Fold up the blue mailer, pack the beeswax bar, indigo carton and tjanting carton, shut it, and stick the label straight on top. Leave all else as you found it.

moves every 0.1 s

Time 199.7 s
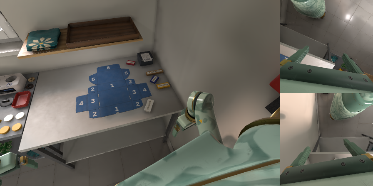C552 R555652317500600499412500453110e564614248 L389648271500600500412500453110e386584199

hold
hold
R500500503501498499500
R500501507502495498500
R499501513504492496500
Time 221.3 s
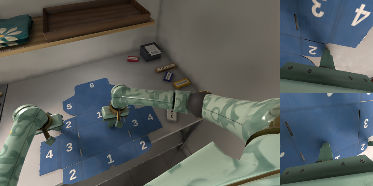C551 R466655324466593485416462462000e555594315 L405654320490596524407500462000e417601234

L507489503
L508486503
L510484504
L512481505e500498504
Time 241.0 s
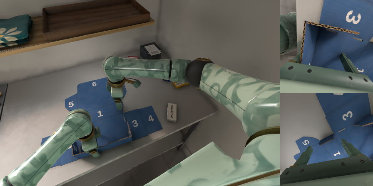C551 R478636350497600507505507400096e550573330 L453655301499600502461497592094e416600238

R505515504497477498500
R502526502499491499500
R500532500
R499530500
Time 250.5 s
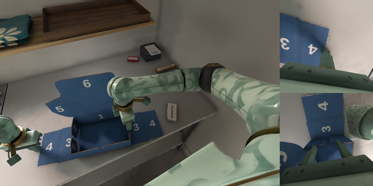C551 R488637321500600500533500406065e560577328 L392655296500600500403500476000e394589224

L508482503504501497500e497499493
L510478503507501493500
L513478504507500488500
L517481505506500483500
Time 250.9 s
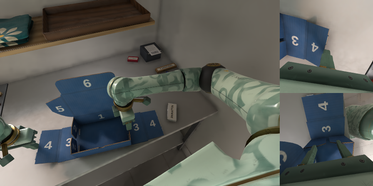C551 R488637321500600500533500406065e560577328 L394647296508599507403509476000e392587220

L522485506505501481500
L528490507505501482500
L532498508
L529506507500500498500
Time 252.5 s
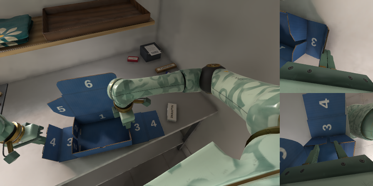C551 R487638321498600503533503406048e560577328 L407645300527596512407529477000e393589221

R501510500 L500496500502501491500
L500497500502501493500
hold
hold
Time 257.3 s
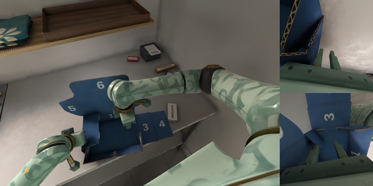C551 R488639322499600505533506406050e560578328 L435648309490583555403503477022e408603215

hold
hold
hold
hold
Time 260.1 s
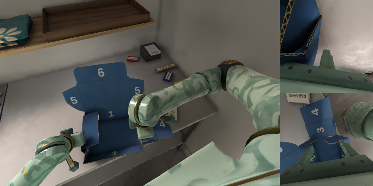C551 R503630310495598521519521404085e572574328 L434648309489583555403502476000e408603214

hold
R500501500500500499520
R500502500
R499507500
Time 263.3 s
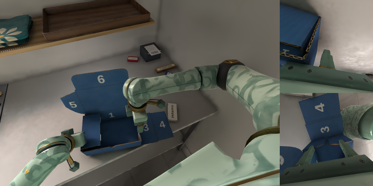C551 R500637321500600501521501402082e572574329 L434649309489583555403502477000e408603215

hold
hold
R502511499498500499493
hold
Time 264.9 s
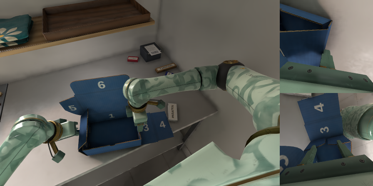C551 R501638320500600500521500402068e572574328 L438639308522592534406530481000e402597222

L502489499491504483500
L501491498491505483500
L501494499493504487500
L501497500496502493500
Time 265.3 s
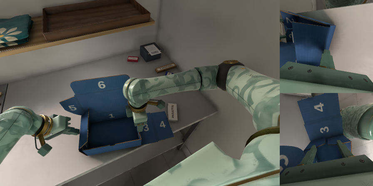C551 R501638320500600500521500402068e572574328 L439636307542588522413546483000e399593225

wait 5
L501501500
hold
hold
hold
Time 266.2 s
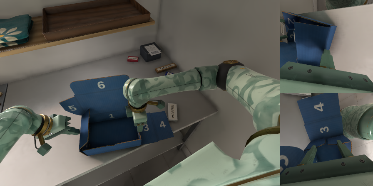C551 R501638320500600500521500402068e572574328 L439636307543588521413547482000e399593225

L500501499497502496510
L500502499495504491526
L503504501497503490500
L506506502500501493518
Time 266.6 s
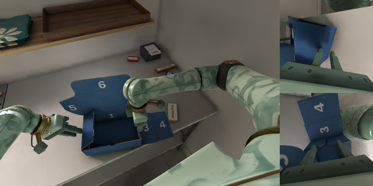C551 R501638320500600500521500402068e572574328 L439637307553584516418555484038e400593227

L513506503
L521506504499500502511
L523505505498500508500
L520503505499499512500
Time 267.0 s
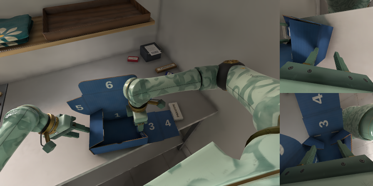C551 R501638321501600501520501402070e572574328 L444639308550586515416552483052e402594229

L516503505502498515500
L514504504505496515494
L510508504508495515500
L508512504510495515490
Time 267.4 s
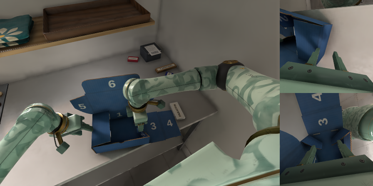C551 R501638321501600501520501402070e572574329 L447638310530593523408535482044e403594231

L504519504511496516500
L501526505511496517497
R500502503500500500500 L500502503500500500500
L499502503496501497503
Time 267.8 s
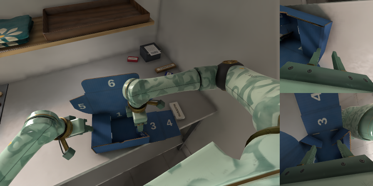C551 R501638321501600502521501402069e571574328 L447636310522592533406529483038e403596227

R500502504
R501503499499500500500
L501504499
R500503499
hold
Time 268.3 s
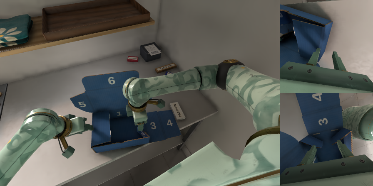C551 R501638321501600501520501402069e572573328 L447636310520592534405527482041e403596227

R500504499
R500507499 L501504499499500501504
R500509499 L499504500498501498500
R500510499 L497503502496502492506
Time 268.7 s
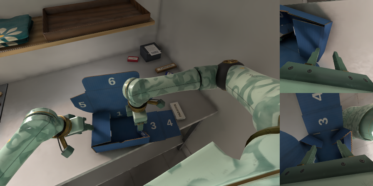C551 R501638322501600502520501402068e572574329 L446637310523592532406530483050e403596228

R501511499 L494501501494502488500
L494498501494502486503
L494496499494503485500
L496495499494504486500
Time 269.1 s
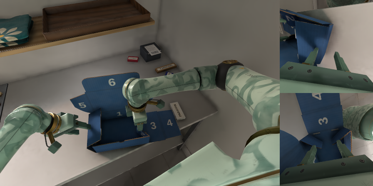C551 R501638322501600502521502402068e572574328 L444636310543587523413547483053e401593228

L499495499495504487500
L502496500496504489500
L503499500497503492500
hold
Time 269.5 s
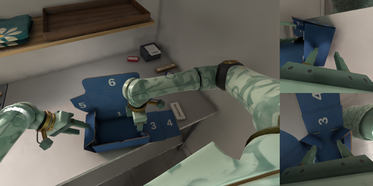C551 R501638322501600502521502402068e572574328 L445634310555582517420557485053e400592230

L500500501
hold
hold
hold
L507500502500501499500
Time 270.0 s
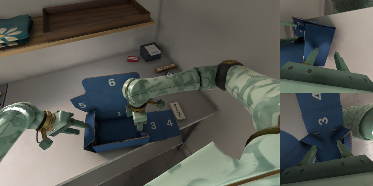C551 R501638322501600502521502402068e572574328 L445634310556581516420558485053e400592230

L514500504
L518502505499500501500
L519504505499500504500
L518507504499500508500
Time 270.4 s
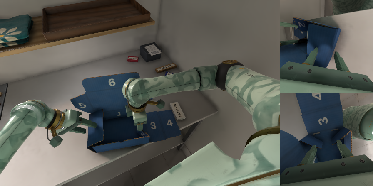C551 R501638322501600502521502402068e572574328 L452635311554583515418556485053e403593233

L516508504500499511497
L511511503502497514500
L507511503504497514500
L504507502503498509500
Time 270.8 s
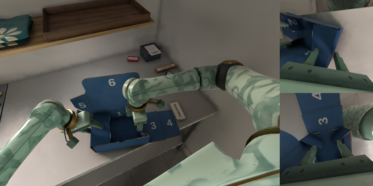C551 R501638322501600502521502402068e572574328 L456639312537591520410540483050e406594236

hold
L500501501
L500501501500500500500
hold
hold
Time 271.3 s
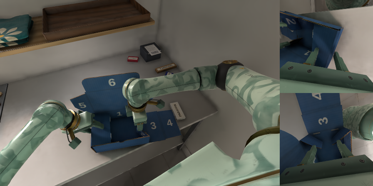C551 R501638322501600502521502402068e572574328 L456639313536591520410539483050e407594236

L500502501502499504500
L500504502504498508497
L500504502505498510500
R502510499 L500505502506498510492
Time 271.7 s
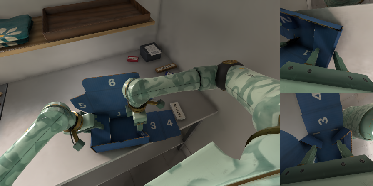C551 R501638322501600502521501402068e572574328 L456640313527593525407532483047e407595236

L499508502508497512500
L499513503510497514494
L498516503511497515500
L498518503511498515496
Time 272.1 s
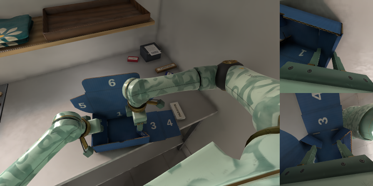C551 R501638322501600501521501402068e571574329 L456644314508592539403516482036e410598233

L498517503511499515500
L498513503511499514497
L498508502510499509500
L498506502508500504500
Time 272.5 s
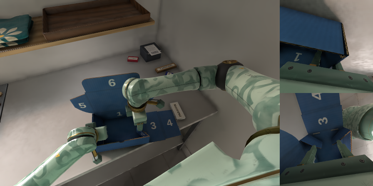C551 R501638322501600501521501402068e571574329 L455648315491585551402501482030e414602230

L497503501
L496501500501500501492
L495500500
L495500500500500500500
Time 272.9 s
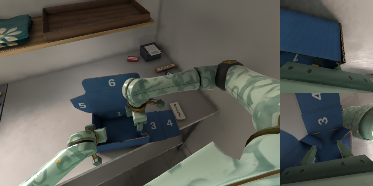C551 R501638321501600501521501402068e571574328 L454649315489582556402500482022e413602228

hold
hold
hold
L499500501500500500478
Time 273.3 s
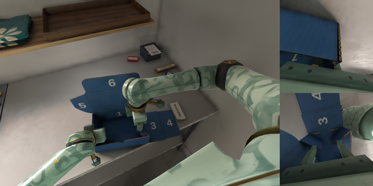C551 R501638321501600501521501402068e571574328 L453649314490582556402500482022e413602228

hold
hold
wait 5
L500504501500500500506
L500507501
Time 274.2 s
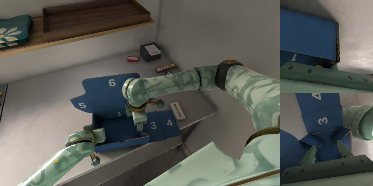C551 R501638322501600501521501402068e571574329 L453649314490582556402500482009e413602228

L500508501
L500509501
L500510501500500500506
L500511500
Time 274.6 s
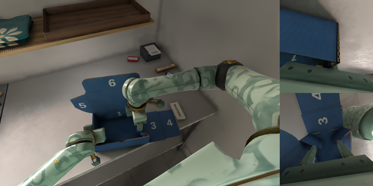C551 R501638322501600501521501402068e571574329 L452650315490582557402500482009e413602228

L500512500
L500514500
L500514501
L500515501
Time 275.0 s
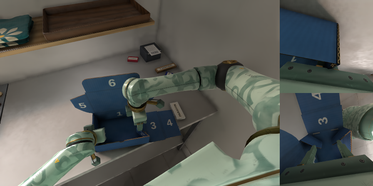C551 R500638322501600501521501402068e571574329 L452650315490582556402500482009e413602228

L500515501
R502509499 L500515501500500501531
R502507499 L498515501500500505500
R502506500 L497514501499500510500
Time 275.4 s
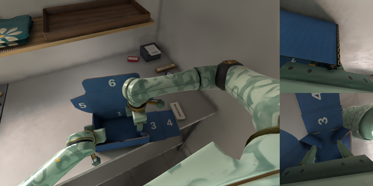C551 R501638322501600501521501402068e571574329 L453651315490583555402500482033e413603229

R502505500 L495513501500500513500
L495514501500499513500
L495516501501498510500
L495518500502497507497
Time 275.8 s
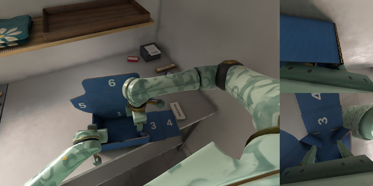C551 R500638322501600501520501402068e571574329 L452651315480583553402486485042e416603230

L495518500502497505497
R500501501500500500500 L500501501500500500500
hold
L498500503
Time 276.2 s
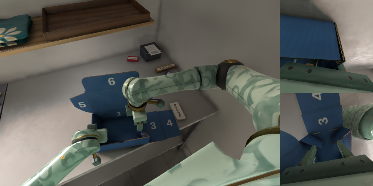C551 R501638321501600501520501402069e572573328 L453650314483584552402488487040e416603230

R500502500
hold
hold
R500504499 L499501499503498496500
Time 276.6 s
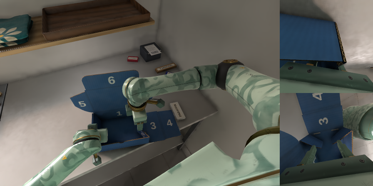C551 R501638322501600501520501402069e572573328 L452650314481583553402487485039e417603230

R500506499 L499498499505496490491
R500507499 L499498499505497490500
L498500500503499494500
R500507499
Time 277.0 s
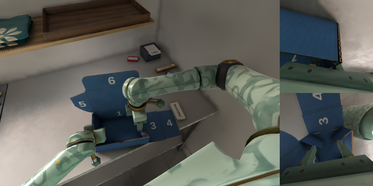C551 R501638322501600502520501402069e572574328 L452649314488582556402499482031e414603227

L499501500
L499501500501500500469
hold
hold
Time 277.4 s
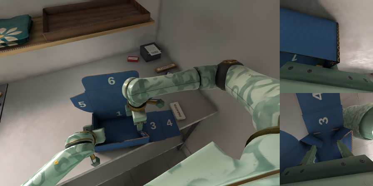C551 R500638322501600502520502402069e571574328 L452649314489582557402500482009e413603226

hold
hold
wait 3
L499504501500499501506
L499507501
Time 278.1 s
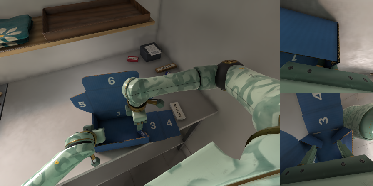C551 R500638322501600502520502402069e571574329 L452649314489582557402500481009e414603226

L499509501
L498510500
L498512500500500500506
L498513500
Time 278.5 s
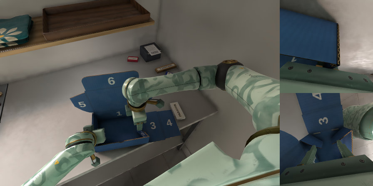C551 R500638322500600502520502402068e571574329 L452650315489582557402500482010e413603226

L498512501
L499513501
hold
hold
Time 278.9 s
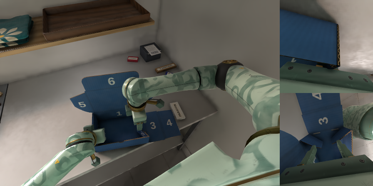C551 R500638322500600502520501402068e571574329 L452651315489582556402500481010e414603227

L498512501
hold
L498512501501499501508
L497512501501499504500
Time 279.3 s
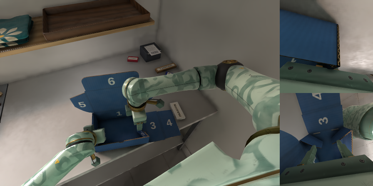C551 R500638322500600502520501402068e571574329 L452651314489582556402500481010e414603227

L495512501500500508500e504501503
L494512501500499510500
L492512500500498511508
L491512500500498512508
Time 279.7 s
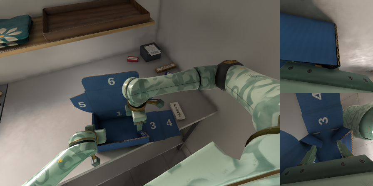C551 R500638322500600501520501402068e571574329 L451651314484582555402492484013e414603228

L491513500500497513508
L490513500500497512508
L490514500500497511508
L490514500501497509508
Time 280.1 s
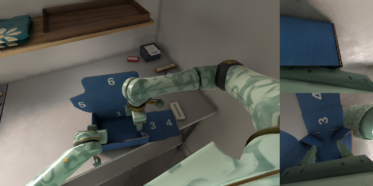C551 R500638322500600501520501402068e571574329 L451651314478581554403483484018e417604229

R499501501500500500500 L499501501500500499508
L500501501500500498508
hold
hold
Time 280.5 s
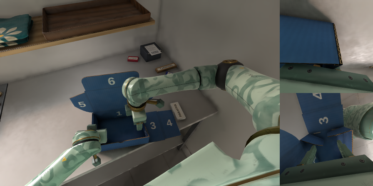C551 R500638322500600502520502402069e571574328 L451650314479582553402485485017e417604229

L500502500501500501508
hold
hold
hold
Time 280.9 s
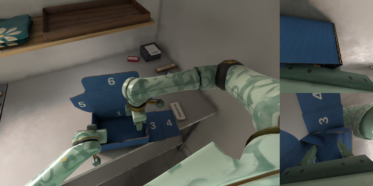C551 R500638322500600502520502402069e571574328 L451650314479582553402485485017e417604228

hold
R500487500 L499497498497498499520
R502476500499502500460 L499491497493496496500
R512477502499515500460 L501477497489496494500
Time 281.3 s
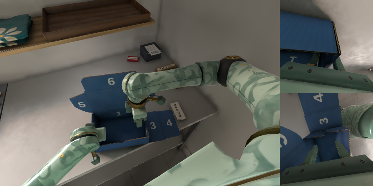C552 R501632322500600501517501401043e572571329 L451648313481586547402488482037e418604229

R524488503500528500460 L504466496487498492500e506496515
R530498504500535500471 L506459496485499490500e506494520
R530504504499537500500 L508460497485499490488e510493524
R528510504499537500500 L523476501487500491500
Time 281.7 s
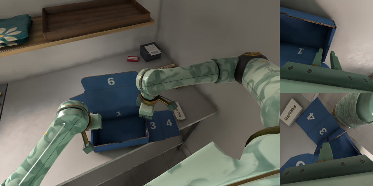C552 R513631324500600501467501406000e583567328 L454632312493596528402498482025e421602236

R526515504499536500500 L539497506489501491475
R523521503499536500500 L542520507490501491500
R519524503500536500500 L533535506491501491500
R514527502500536500500 L520546503492500491500
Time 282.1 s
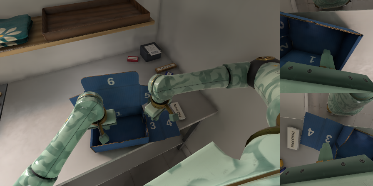C552 R522640325500600500424500435000e591567324 L469642315506599514402508483000e431602244

R510528501500536500500 L510548501492500491500
R507530501499537500500 L504536500
R504529500499534500500 L501521500
R501523499500522500500 L500512500
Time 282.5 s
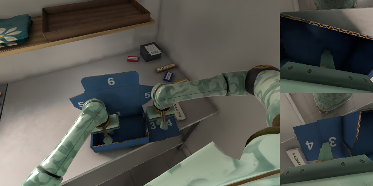C552 R524652326500600499402500479000e592572321 L471654315512599508403513482000e434602244

R500516499 L500508499
R500511500 L500508499
R500508501
R500507501
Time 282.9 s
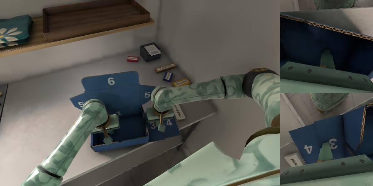C551 R524655326500600500402500482000e591575321 L471655316512599509403513482000e434602245

L500508499
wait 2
R494507503500498500500 L495508499499499500500
R488507505500496500500 L489508498499497500500
R476507509500494500500 L480508497499495500500
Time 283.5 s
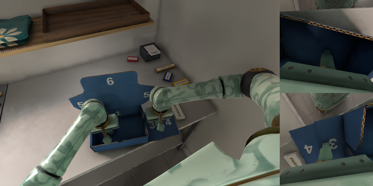C551 R522655327501600500402501480000e589575321 L469655316512599509403514480000e433602245

R467508512499492500500 L472508496500493500500
R463508513499491501500 L468508495500491500500
R463508512500491501500 L468508495499491500500
R463508512500491501500 L469508496499492501500
